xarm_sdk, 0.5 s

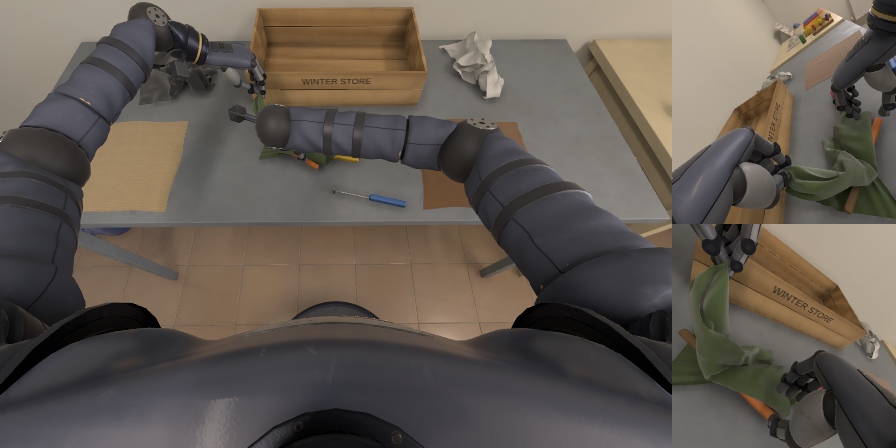R 547 71 65, 3 0 -100, 92 -39 3, 27, tips 15 27 124, 21 68 125, 4 70 125, -12 71 121, -28 73 109. L 671 198 133, 7 -19 -98, -35 92 -20, 0, tips 15 -54 118, 23 -57 125, 4 -48 122, -12 -50 122, -28 -52 110. Base. Head 0 66. Camera 110 0 596, 41 0 -91, 0 -100 0
right.set_servo_cartesian([547.2, 71.2, 65.4, 178.4, -0.5, 66.8])
right.set_gripper_position(242)
right.move_thumb(15.4, 26.8, 123.7)
right.move_index(20.8, 68.4, 125.4)
right.move_middle(3.9, 70.0, 124.8)
right.move_ring(-12.1, 70.6, 121.3)
right.move_little(-27.8, 72.6, 109.4)
left.set_servo_cartesian([670.5, 198.0, 132.8, -168.3, 0.0, -159.3])
left.set_gripper_position(0)
left.move_thumb(15.2, -54.2, 118.4)
left.move_index(22.9, -56.8, 125.5)
left.move_middle(4.3, -48.0, 121.7)
left.move_ring(-12.3, -49.7, 121.5)
left.move_little(-28.0, -51.5, 109.6)
base.move(0.0, 0.0, 0.0)
head.move(0.1, 65.9)

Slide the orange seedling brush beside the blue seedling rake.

right.set_servo_cartesian([556.8, 85.3, 39.3, 180.0, -0.1, 61.6])
right.set_gripper_position(254)
right.move_thumb(15.3, 26.0, 123.7)
right.move_index(20.8, 69.2, 125.2)
right.move_middle(3.9, 69.5, 125.8)
right.move_ring(-12.1, 69.0, 121.2)
right.move_little(-27.7, 71.3, 109.4)
left.set_servo_cartesian([670.7, 202.0, 132.6, -167.8, -0.1, -160.3])
left.move_thumb(20.1, -76.4, 103.4)
left.move_index(19.6, -34.5, 115.0)
left.move_middle(5.1, -44.6, 120.3)
left.move_little(-27.9, -51.5, 109.6)
base.move(-0.1, 0.0, 0.0)
